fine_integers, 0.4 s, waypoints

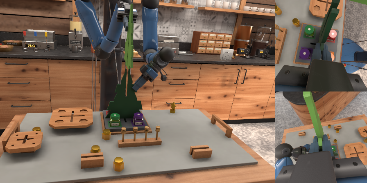R 513 4 488, 84 -1 -53, -1 -100 1, 12. L 542 48 208, 0 -65 -76, -100 0 0, 8. Base. Camera 1496 -185 541, -91 24 -34, 22 97 8
51302,408,48830,27428,-116,15101,1214,54235,4811,20789,18120,-18150,6598,777,0,0,0

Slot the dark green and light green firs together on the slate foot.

51369,350,35112,27441,-134,15087,36,54211,4822,20841,18104,-18134,6618,28,-4,4,0
